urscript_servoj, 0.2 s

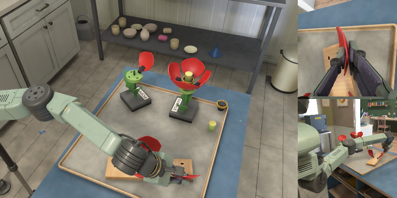R joints -23 101 96 46 113 75 -25, 1030 97 74, 49 40 -77, 8 -91 -41, 6. Torso joints 609. Base. Camera 1080 -327 816, -25 67 -70, 94 35 0
servoj([-0.4075, 1.7682, 1.6758, 0.8101, 1.9682, 1.3138, -0.4315])
rq_move(242)
set_torso([0.609])
set_base([0.000, 0.000, 0.0000])

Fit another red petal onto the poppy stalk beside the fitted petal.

servoj([-0.4010, 1.7708, 1.6766, 0.8004, 1.9676, 1.3197, -0.4343])
rq_move(240)
